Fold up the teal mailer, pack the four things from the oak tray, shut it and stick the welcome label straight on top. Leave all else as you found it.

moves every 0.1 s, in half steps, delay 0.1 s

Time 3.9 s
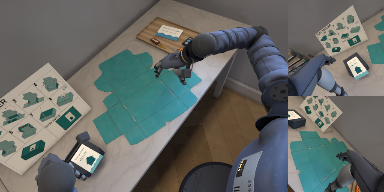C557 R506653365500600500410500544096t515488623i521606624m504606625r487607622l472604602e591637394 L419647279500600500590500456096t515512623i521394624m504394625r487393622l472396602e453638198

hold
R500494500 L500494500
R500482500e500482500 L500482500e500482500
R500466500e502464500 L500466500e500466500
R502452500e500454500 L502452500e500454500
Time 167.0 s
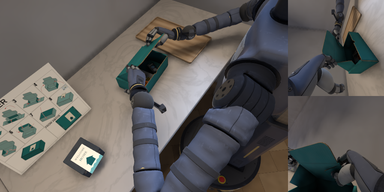C557 R485662427424533444441428538002t516533623i521550624m506550625r488552621l473553608e612657463 L463655368441570540467524409064t515493624i521413625m505415626r488413622l472401605e490627247

L484412540483464440500l500505502
L506432558486452442500l500505502
L523450571488442443500l500505502
Rr501497499 L530458575489436445500
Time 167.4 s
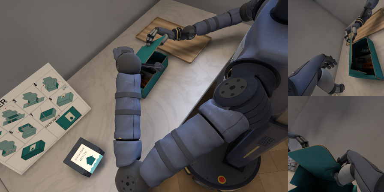C557 R486662427424533445441428538002t516532623i521549625m506550625r488552621l473553608e613657463 L463639377469593517505520402065t515493624i521413625m504413626r488413622l472407608e475629268

L532466575490438453500
L536488574492444469500
L538508574492452481500
L540518575493456487500
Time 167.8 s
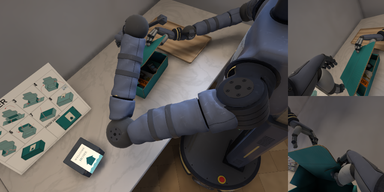C557 R486662427424533444441428538002t516532623i521549624m506550625r488551621l473553608e612657463 L471635393494600503550506414065t515493624i521413625m504413626r488413622l473411609e466628300

L540518575494458489500
L539516571494460489500e510474598
L533514559496466491500e504456571
Rt502532485r500496498 L517508533499480494500e502464538
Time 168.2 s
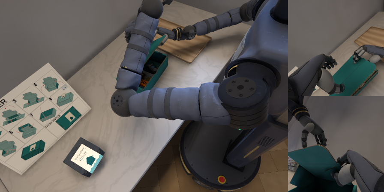C557 R486662427424533444441428538002t516532623i521549624m506550625r488551621l473553608e612657463 L480638409503600497574496433065t515493624i521413625m504413626r488413622l473411609e467626324

L507504513500492498500e499480513
hold
hold
L511520506500494498500e498490502
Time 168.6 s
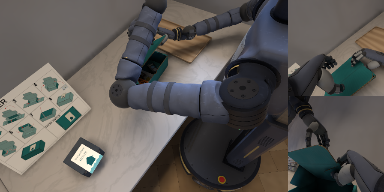C557 R486662427424533444441428538002t516532623i521549624m506550625r488551621l473553608e612657463 L481639411504600497578495437065t515493624i521413625m504413626r488413622l473411609e467621329

L524542509497490496500e502496510
L532552497500494498500e504516501
L534554485502498502500
L527556482506500507500
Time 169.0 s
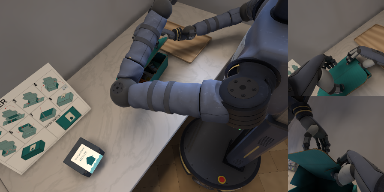C557 R486663427424534444441429538002t515531623i521548624m506549624r488551621l473553608e612657463 L487647412506600497581494441064t515492624i521413625m504413626r488413622l473411609e468621330

L518558488506500511500
Ri498483490r501495497 L507558494507500513500
L496556501509500512500
Rt506536484i498485492m499489494 L485546507509500512500t498500501
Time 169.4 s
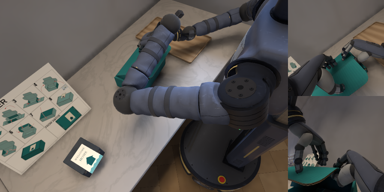C557 R486663427424534444441429537003t513529623i521545623m506548624r488552621l473554609e612657463 L489658410498600502581502441065t516494624i521413625m504413626r488413622l473411609e469628327

L480532510509500512500t499495501i500505501m500504500r500504500l500504500
L483520508514500519500t499487500i500513500m500508500r500512500l500512500
L490512502517500525500t500489500i500501500m500500499r500512500l500511500e500506488
Rt506536484i498484491r501497499 L496508499515500523500t502496500i499500500m500499500r500503500l500502500
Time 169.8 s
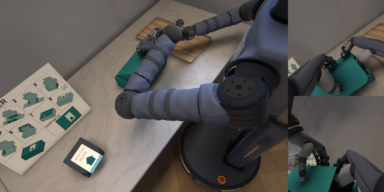C557 R485663427424534445441429537003t513529623i521546624m505548624r488551620l473553608e612657463 L486663412487599511580517442060t514493625i521418626m504417626r488420622l473419609e469632325

L496508499512500518500t502496500i499501500m500499500r500497500
L494508501511500514500r500497500
L494506501511500514500r500499500
L494506501509500514500r500501500
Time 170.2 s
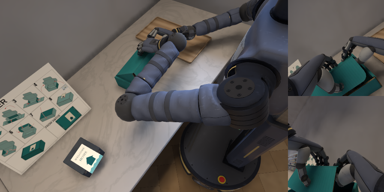C557 R485663427424534445441429537003t513530623i521546624m505548624r488551620l473553608e612657463 L485664413475595519577531444058t514490624i521419625m504416625r488420622l473418610e469633323

L494506501509498512500
Rt507535484 L494506501509498512500
L494504501506500511500
hold
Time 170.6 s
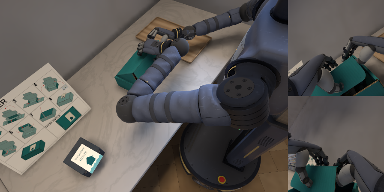C557 R485663427424534445441429538003t514530623i521546624m505548624r488551620l473553608e612657463 L484664413467591525574541447057t514490624i521419625m504416625r488421622l473418610e470634323

hold
R500500500 L500500500500500500500
hold
Lt501493500i500505500m500505500r500501500l500501500
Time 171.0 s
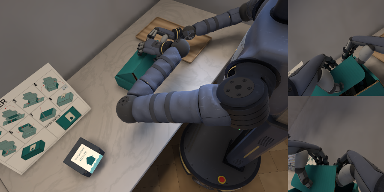C557 R485663428424534445441428538003t514530623i521546624m505548624r489550620l473553608e612657463 L484664413467591525573542446057t515490624i521419625m504416625r488421622l473418610e470634322

Ll500505500
hold
Lr500501500
hold
L494500501497500496500
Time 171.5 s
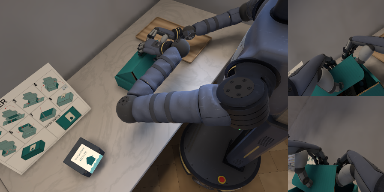C557 R485663428424533445441428538003t514530623i521547624m505548624r489550620l473553608e612657463 L484664413467591525573542446052t515488624i521421626m504420625r488422622l473423610e470634322

L491500504492502489500r500501500
L489502506487504486500
L488502509487504486500
L489502506494502493500r500501500
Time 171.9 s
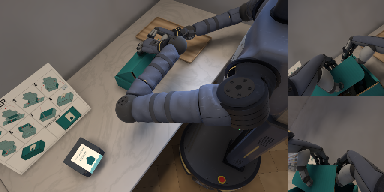C557 R485663428424533445441428538002t514530623i521547624m505548624r489550620l473553608e612657463 L484664414473594521575534443053t515489624i521421626m504421625r488423622l473423610e469633322

L493504504503500504500
L494504501506500509500
L494506501506500511500
L492506502508500511500t501492500i500501500r500501500
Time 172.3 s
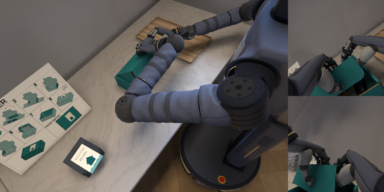C557 R485662428424533444441428538002t515530623i521547624m505548624r489550620l473553608e612657463 L483665414473594521574534442053t515490624i521422625m504421625r488424622l473423610e469633322

L493504504509500512500
L491504504509500512500e500500498
L491504504509498512500t502493500r500501500
Rt507535484
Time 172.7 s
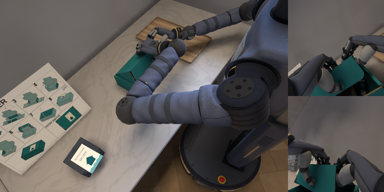C557 R485663428424533444441428537002t514530623i521547624m505548624r489549620l473553608e612656463 L482665415466590526571543444052t513489624i520423625m504421625r488424622l473423610e470634321

L495504503503500504500r500501500
Lt502494500
hold
R500500500500500500500 L500500500500500500500
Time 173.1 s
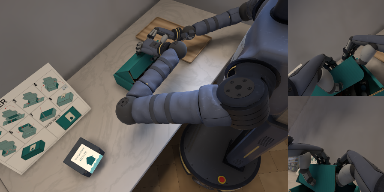C557 R485663428424533444441428537002t515530623i521547624m505548624r489549620l473553608e612656463 L481665415464589528570546445051t513488624i520423625m504421625r488425622l473423610e470634321

hold
hold
hold
hold
R501504496499514494500t505528490i498486493m500492496
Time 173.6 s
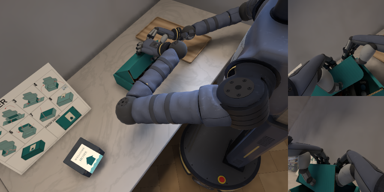C557 R485662428424533444442428537002t515530623i521547624m505548624r489549619l473553608e612656464 L482665415464589528570545445050t513487624i520423625m504421625r488425622l473423610e470634321

R506508499498526490500t502510498i499495498m500497499r500499500
R516514509498520492500t500499500i500501500m500501500r500501500l500501500
R521518520t500498500i500502500m499501500r500501499l500502500
R529518539t500497499i500503500m500502499r500503499l500504500 L498506502503500504500t502491499i500504499m500504499l500501500
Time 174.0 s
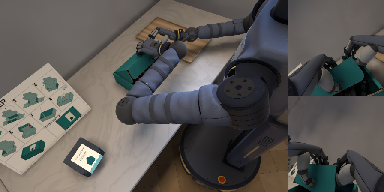C557 R486663428419535453444430544005t515529624i521548625m506550625r488551621l473553608e617667451 L482665414464589528570545445051t513488624i520423626m504421625r488424622l473423610e470634321

R544512554t500496500i500503500m500502499r500503500l500505500 L502510502506500507500l500503500
R564494560t500491500i501518500m500514499r500512501l499513501 L505516497509500512500
R575474556t500484501i500523500m499526500r500522501l498519501 L509520492511500514500t502493500i500503500m500502500r500502499l499503500
R562460542t500481500i499525500m499525500r499526501l499524501 L511524492513500516500
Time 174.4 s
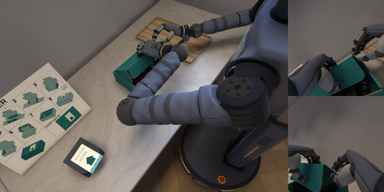C557 R495664438419536454444431545017t515524624i521555625m506555625r488556620l473560609e625656460 L482666414460586531568551447047t514486624i520424625m504423625r488424622l473425610e470636320

R541456528t500489500i499518500m498517500l500515500 L509526494513500516500t502493500i500505500m500503500
R531454520t500498500m499509500r499510500l501508499 L507526494512500516500r500502500l500501500e510520500
R526458519r500504500l500505499 L507524494511500514500t501494500i500504500m500502500r500501500e508516500
R517474513l500504500 L507520494506502509500t500498500i500501500m500501500r500500501e505510495
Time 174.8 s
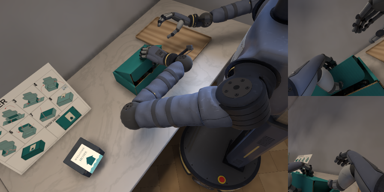C557 R506655445419536454443431545059t515508624i521582625m504581625r487582621l472582609e635642466 L484671413451578539561563452047t514486624i520425625m504423625r488424621l472427610e472641319

L507516492500506500500t500501500i500499500m500499500r500499500l500499500e500500488
L504508491492510489500t500502500i500498500m500497500r500498500l500497500
L504500491484512483500t500502500i500497500m500497500r500496499l500495500
L505498493481508479500t499502500i500497500m500496500r500496500l500495500
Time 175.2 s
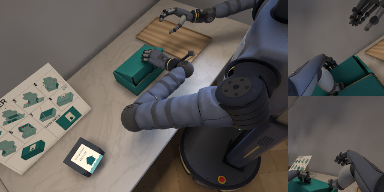C557 R508651447419536454443431545058t515510624i521583625m504583625r488584621l472586609e637638467 L485674411452577541559563450054t515490624i520421626m504421626r488422622l472426610e472641317

L507500492479502478500t500507499i500490499m500491499r500489500l500487500
L509500494479500478500t500505500i501491499m501491499r500491500
L507504494481500479500t501503500i501493499m501493499l501492499e493484506
L507512494487500486500i501496500l500496499
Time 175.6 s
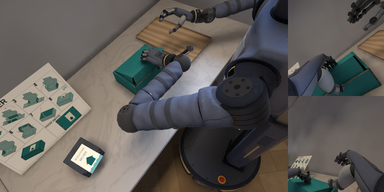C557 R508651447419536454443431545058t515510624i521583625m504583625r488584621l472586609e637638467 L487674409466589530566545440069t514495624i520411625m504411625r488413622l472413610e470638316

L509522494492500491500i500499500
L507528494i500501501m500501501
L505530495i500503501m500503501
L504528497m500504501
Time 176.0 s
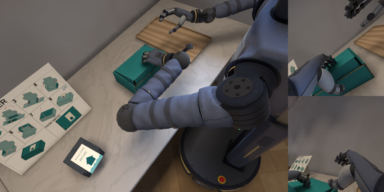C557 R508651447419536454443431545058t515510624i521583625m504583625r488584621l472586609e637638467 L489678408473593524569537437073t515495624i521407625m504407625r488411621l472409609e470638316

L504526497i500504500m500504500
L502520500m500505500
L502514500i500503500m500505500
L500514498i500503500m500506500
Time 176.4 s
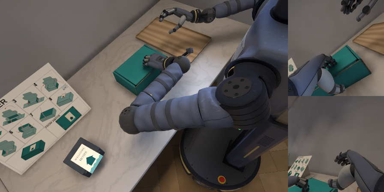C557 R508651447419536454443431545058t515510624i521583625m504583625r488584621l472586609e637638467 L490682408472593525569537438071t515495624i521410625m504408625r488411621l472409609e471640315

L500516498
R498500500 Lm500508501
L500510498t500502500i500501500m500507501r500498500l500498499e496496503
L504488497i501501501e493488504
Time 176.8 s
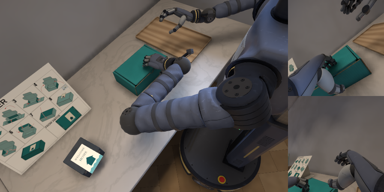C557 R508651447419536454444431545058t515510624i521583625m504583625r488584621l472586609e637638467 L490683408471592526568539438072t515495624i521410625m504407624r488411621l472409609e472641315

L504458491e488476502
L497426474e481462486
L485408456i499499500m500497500e474450463
L468418435m500496500e475448430
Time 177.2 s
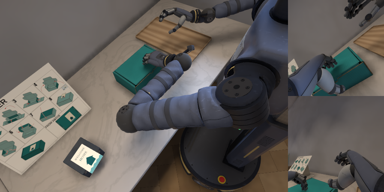C557 R508651447419536454443431545058t515510624i521583625m504583625r488584621l472586609e637638467 L490675405473593525569537437069t515497624i522411626m504414625r488409621l473410609e469636314

L456438427m500496500e481450410
L467466450
L485486479
hold
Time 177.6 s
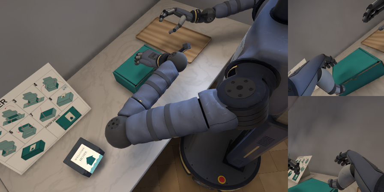C557 R508651447419536454443431545058t515510624i521583625m504583625r488584621l472586609e637638467 L483661392473593525569537437072t515497624i521410626m504410625r488409621l473410609e465627299

hold
hold
hold
hold
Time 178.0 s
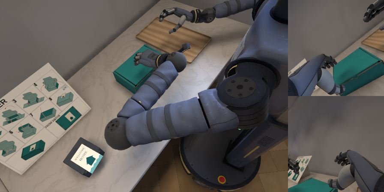C557 R508651447419536454443431545058t515510624i521583625m504583625r488584621l472586609e637638467 L483661392473593524569536437072t515497624i521410626m504410625r488409621l473410609e465626298

hold
Li500499500m500501500
Lt500504500i499495500m500513497r500507500l500499500
Lt500509500i497490499m501534482r500531490l502517502
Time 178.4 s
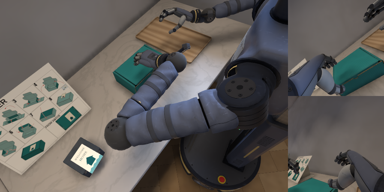C557 R508651447419536454443431545058t515510624i521583625m504583625r488584621l472586609e637638467 L483661392473593524569536437072t515497624i521409626m504410625r488409621l473410609e465626298

Lt500513499i495487498m502541463r502548467l505542490
Lt500511499i496490498m502531455r503540450l506551464
Ll503530452
Ll501509465
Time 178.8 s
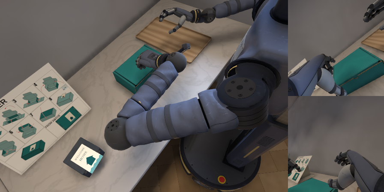C557 R508651447419536454443431545058t515510624i521583625m504583625r488584621l472586609e637638467 L483661392473593524569536437070t515510624i516396624m506453590r489457590l478453598e465626298

Lm500501495
Lm500500498r500500495l501500495
Ll500499496
Ll500499497
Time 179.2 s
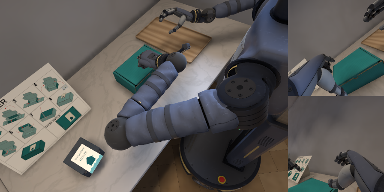C557 R508651447419536454443431545058t515510624i521583625m504583625r488584621l472586609e637638467 L483661392473593524569536437071t515512623i516394624m506457574r490460569l479462562e465626298

hold
hold
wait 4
Rt500503500i500497500m500498500r500497500l500498500 L454496475509504502500t500494501i499506501
Rt500506500i500495500m500495500r500495500l500496500e499492504 L417494454517506505500t500485501i499516501
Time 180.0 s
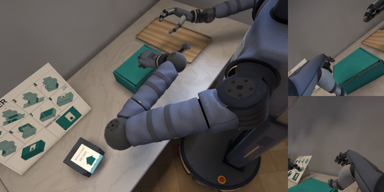C557 R508651447419536454443431545058t515510624i521583625m504583625r488584621l472586609e637638467 L482661392473593525568537437071t515512623i516395624m506456574r490460566l479461560e465626298

Ri500495500r500495500l500496500e495480513 L434496459t500485501i500516501
Rt500505500i500495500m500495500r500495500l500496500e490470520 L476498483t500488500i500513500
Rt500504500i500495500m500495500r500495500l500496500e488464523 L496500503500500502500t500488500i500513500
Rt500504500i500496500m500495500r500495500l500496500e486462523 L501500506500500502500t500486500i500513500
